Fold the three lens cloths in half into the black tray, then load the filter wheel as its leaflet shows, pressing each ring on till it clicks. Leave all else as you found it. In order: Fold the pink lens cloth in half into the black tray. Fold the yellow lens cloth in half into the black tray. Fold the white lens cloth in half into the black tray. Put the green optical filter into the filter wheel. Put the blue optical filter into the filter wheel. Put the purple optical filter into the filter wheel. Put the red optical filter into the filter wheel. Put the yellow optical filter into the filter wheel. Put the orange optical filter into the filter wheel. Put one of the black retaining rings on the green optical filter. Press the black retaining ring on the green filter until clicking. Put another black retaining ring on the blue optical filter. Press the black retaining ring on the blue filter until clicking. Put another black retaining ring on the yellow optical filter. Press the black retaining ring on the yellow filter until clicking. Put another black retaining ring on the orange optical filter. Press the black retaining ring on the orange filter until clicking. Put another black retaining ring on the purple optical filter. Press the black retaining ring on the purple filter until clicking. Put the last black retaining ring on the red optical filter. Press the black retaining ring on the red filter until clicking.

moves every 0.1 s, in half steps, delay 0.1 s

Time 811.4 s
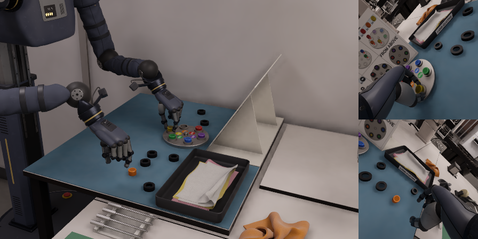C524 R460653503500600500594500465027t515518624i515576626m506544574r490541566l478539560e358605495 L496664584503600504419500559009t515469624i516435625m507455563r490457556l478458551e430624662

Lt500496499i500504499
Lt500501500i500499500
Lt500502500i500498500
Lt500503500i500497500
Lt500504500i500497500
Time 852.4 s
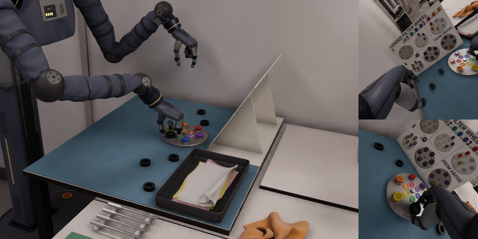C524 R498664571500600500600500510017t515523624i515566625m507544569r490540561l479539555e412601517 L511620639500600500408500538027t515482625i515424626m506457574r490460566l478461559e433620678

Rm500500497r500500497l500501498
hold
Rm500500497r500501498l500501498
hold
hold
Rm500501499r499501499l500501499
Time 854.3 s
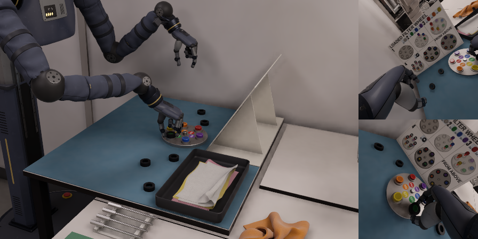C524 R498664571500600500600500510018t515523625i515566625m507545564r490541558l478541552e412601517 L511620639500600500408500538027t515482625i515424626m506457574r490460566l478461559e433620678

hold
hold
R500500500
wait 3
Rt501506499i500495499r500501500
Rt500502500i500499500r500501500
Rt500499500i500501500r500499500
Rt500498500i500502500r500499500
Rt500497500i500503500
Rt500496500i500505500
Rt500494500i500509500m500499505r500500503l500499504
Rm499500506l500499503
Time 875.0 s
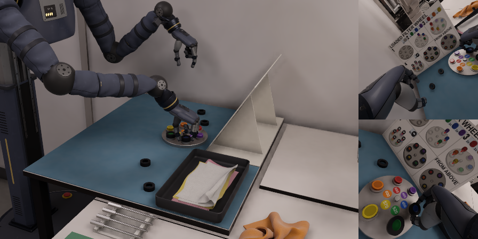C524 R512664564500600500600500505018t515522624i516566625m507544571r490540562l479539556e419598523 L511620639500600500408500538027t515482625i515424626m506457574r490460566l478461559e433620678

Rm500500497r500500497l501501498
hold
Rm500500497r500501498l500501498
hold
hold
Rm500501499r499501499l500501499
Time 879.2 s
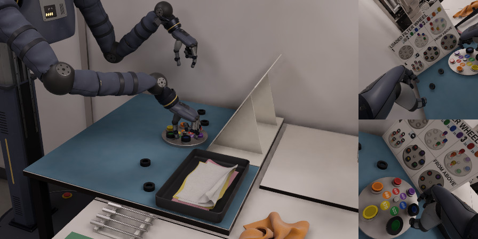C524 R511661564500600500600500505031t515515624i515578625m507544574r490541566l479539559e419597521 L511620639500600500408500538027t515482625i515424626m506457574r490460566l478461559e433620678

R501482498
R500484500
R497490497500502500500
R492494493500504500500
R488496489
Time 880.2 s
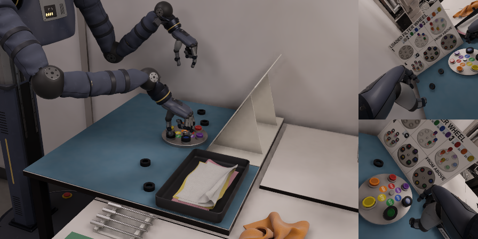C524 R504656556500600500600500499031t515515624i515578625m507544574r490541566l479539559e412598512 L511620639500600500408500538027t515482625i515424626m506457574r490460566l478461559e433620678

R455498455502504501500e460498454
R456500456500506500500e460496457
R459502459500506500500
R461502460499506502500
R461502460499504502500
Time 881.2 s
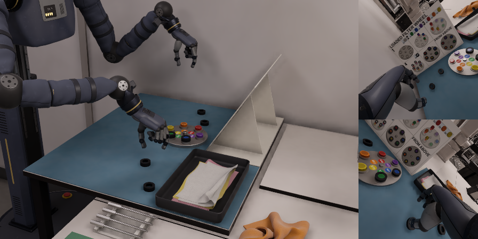C524 R483658535500600500599500490031t515515624i515578625m507544574r490541566l479539559e391597495 L510620639500600500408500538027t515482625i515424626m506457574r490460566l478461559e433620678

R480510480
R485508484500504500500
R488506487
R489508491500502500500
R492510493500502500500
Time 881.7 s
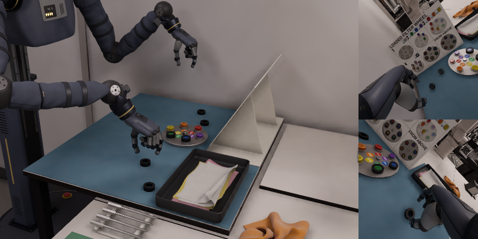C524 R479660531500600500599500487031t515515624i515578625m507544574r490541566l479539559e386597493 L510620639500600500408500538027t515482625i515424626m506457574r490460566l478461559e433620678

R493514496e497500497
R495514496500502500500e498500499
R495514496
R497508497500502500500
hold
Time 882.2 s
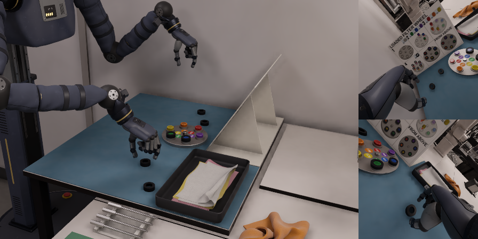C524 R478663530500600500599500485031t515515624i515578625m507544574r490541566l479539559e385598493 L511620639500600500408500538027t515482625i515424626m506457574r490460566l478461559e434620678

hold
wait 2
R500506503
R500512503
R500518500
R500520500
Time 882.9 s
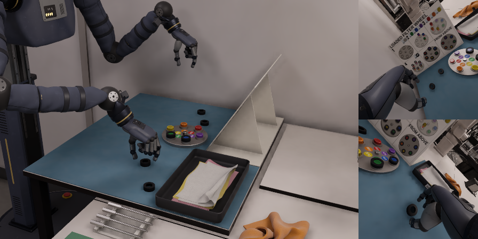C524 R478665530500600500599500485031t515515624i515578625m507544574r490541566l479539559e385599494 L510620639500600500408500538027t515482625i515424626m506457574r490460566l478461559e433620678

R500518500
R500514503
hold
R500502500
hold
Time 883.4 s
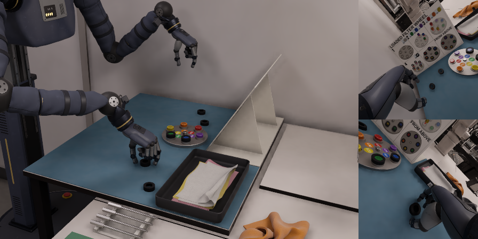C524 R478668531500600500599500485031t515515624i515578625m507544574r490541566l479539559e386600495 L510620639500600500408500538027t515482625i515424626m506457574r490460566l478461559e433620678

hold
Rt500505500i500495500
hold
Rt500505500i500495500
Rt500505500i500495500
Rt500504500i500495500
Rt500504500i500495500
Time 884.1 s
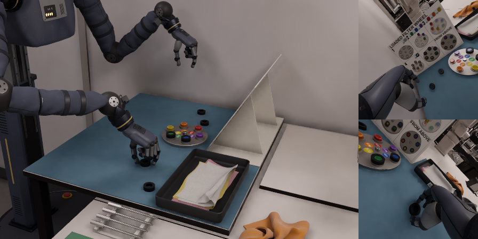C524 R478668530500600500599500485021t515521625i515571625m507544574r490541566l479539559e386600495 L510620639500600500408500538027t515482625i515424626m506457574r490460566l478461559e433620678

Rt500505500i500495500
Rt500501500i500499500
Rt500505499i500495499r500500499
Rt501509498i501491498m500500497r500500497l501501498
Rt501510497i501490497
Rt501511497i502488497m500500497r500500497l501500497
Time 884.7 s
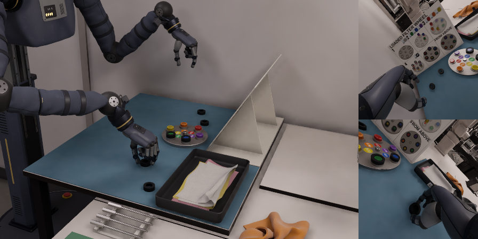C524 R478668530500600500599500485017t515524624i515568626m507544572r490541564l479539558e386600495 L511620639500600500408500538027t515482625i515424626m506457574r490460566l478461559e433620678

Rm500500497r500500497l500500498
Rm500500497l500500498
Rm500500497r500500497l500500498
hold
Rm500500497r500501497l500501498
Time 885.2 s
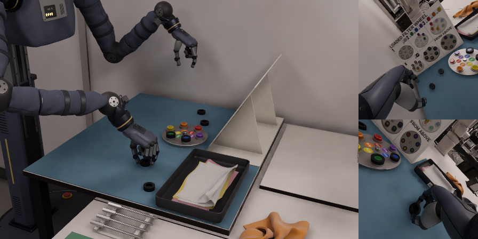C524 R478668530500600500599500485017t515524624i516567625m507544567r490541559l479539554e386600495 L510620639500600500408500538027t515482625i515424626m506457574r490460566l478461559e433620678

hold
Rm500500497r500501498l500501498
hold
hold
R500490500m500501499r500501499l500501499
R500482500
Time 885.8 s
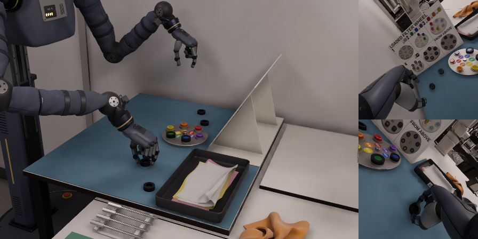C524 R478668531500600500599500485017t515524624i516567625m507544564r490542557l478541552e386600495 L511620639500600500408500538027t515482625i515424626m506457574r490460566l478461559e433620678

R502476501
R502476504
R502474504
R502474510500498500500
R506472521
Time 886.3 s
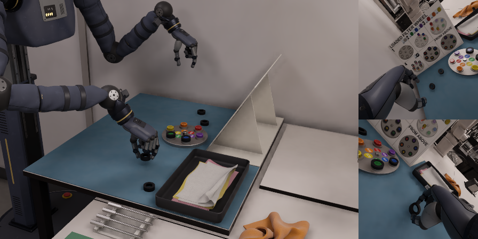C524 R478662531500600500599500485017t515524624i516567625m507545563r490542556l478542551e386598493 L511620639500600500408500538027t515482625i515424626m506457574r490460566l478461559e433620678

R512470532500496500500
R516474543e530498511
R519480551500496500500
R518490558
R519496560500496500500
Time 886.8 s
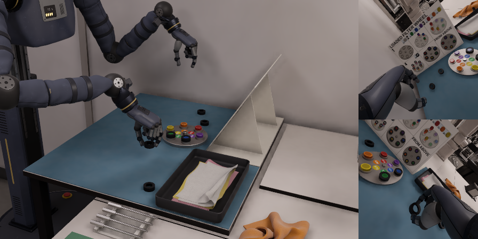C524 R482655542500600500599500489017t515524624i516567625m507545563r490542556l478542551e393599497 L511620639500600500408500538027t515482625i515424626m506457574r490460566l478461559e434620678

R521498564500496500500
R524498566500496500500
R523500571500496500500
R523500571e541508547
R522498569500496500500e541504547
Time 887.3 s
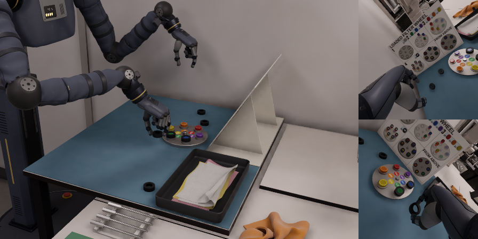C524 R488655560500600500600500492017t515524624i516567625m507545563r490542556l478542551e403603509 L511620639500600500408500538027t515482625i515424626m506457574r490460566l478461559e434620678

R523498565e537504546
R519500560500496500500
R518500556
R516500549
R516500543500498500500
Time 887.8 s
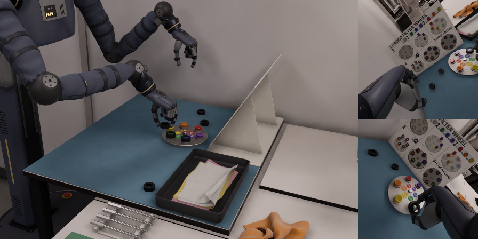C524 R493655576500600500600500495017t515524624i516567625m507545563r490542556l478542551e412604521 L511620639500600500408500538027t515482625i515424626m506457574r490460566l478461559e433620678

R511504536
R509508532
R507512525
R507514519
R504516514
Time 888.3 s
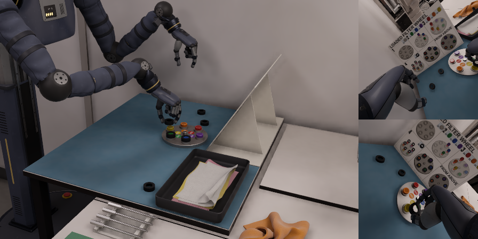C524 R496657584499600500600501496017t515524624i516567625m507545563r490542556l478542551e415605528 L511620639500600500408500538027t515482625i515424626m506457574r490460566l478461559e433620678

R502516510
R502510504
hold
hold
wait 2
R500502500
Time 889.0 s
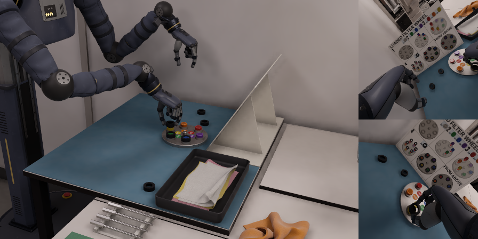C524 R497660586500600500600500496017t515524624i516567625m507545563r490542556l478542551e415605530 L511620639500600500408500538027t515482625i515424626m506457574r490460566l478461559e433620678

R498506499
R498508499
R501508498
R500508500
R499506502
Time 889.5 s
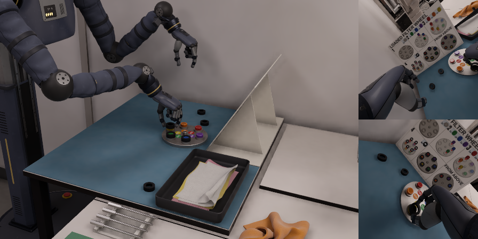C524 R497662586500600500600500496017t515524624i516567625m507545563r490542556l478542551e415606530 L511620639500600500408500538027t515482625i515424626m506457574r490460566l478461559e433620678

R500506500
R500506500
R498506499
R498504499
hold
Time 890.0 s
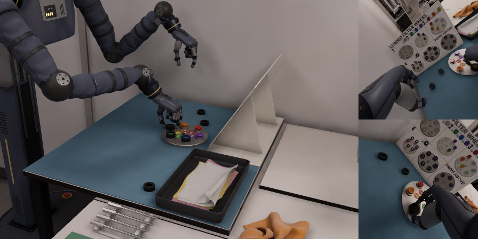C524 R497663586500600500600500496017t515524624i516567625m507545563r490542556l478542551e414606531 L511620639500600500408500538027t515482625i515424626m506457574r490460566l478461559e433620678

R500502500
hold
hold
Rt501508499i501492498
Rt500503500i500497500
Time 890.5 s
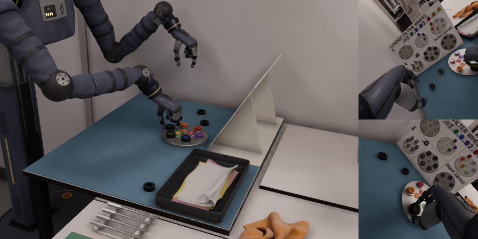C524 R497663586500600500600500496017t515524624i516567625m507545563r490542556l478542551e414606531 L510620639500600500408500538027t515482625i515424626m506457574r490460566l478461559e433620678

Rt500499500i500501500
Rt500498500i500502500
Rt500497500i500503500
Rt500496500i500504500
Ri500505500m500499505r500499502l501498502
Rm500499506r500498506l501498505
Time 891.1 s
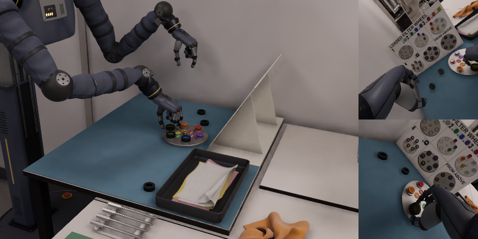C524 R497663586500600500600500496025t515519624i515573626m507545564r490542557l478541551e414606531 L511620639500600500408500538027t515482625i515424626m506457574r490460566l478461559e433620678

Rm499500506r500500505l500499504
Rm499500506r500499503l500499503
Rm500499505r500500502l500500502
Rr500500502
Rm500500502r500500502l501500502
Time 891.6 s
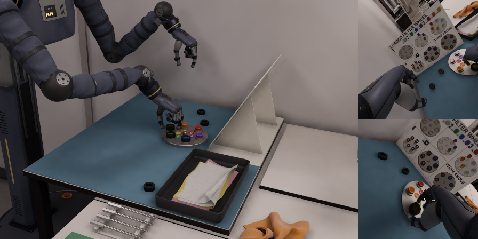C524 R497663586500600500600500496026t515519624i516575626m506543574r490541563l478539557e414606531 L511620639500600500408500538027t515482625i515424626m506457574r490460566l478461559e433620678

R500496500r500500502e504494493
R500492500r500500502l500500502
R500486500r500500502
R500484500l500500501
R498486499
R500490500
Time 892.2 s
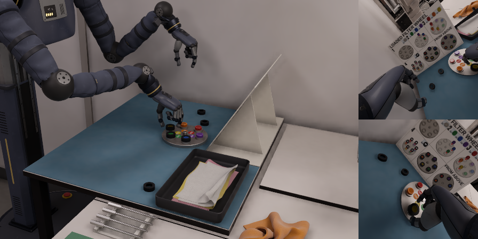C524 R497661586500600500600500496026t515519624i516575626m506544574r490541566l478539559e415605529 L511620639500600500408500538027t515482625i515424626m506457574r490460566l478461559e434620678

R500494500
hold
hold
Rt500504500i499496500
Rt500505500i499495500
Rt500505500i500495500
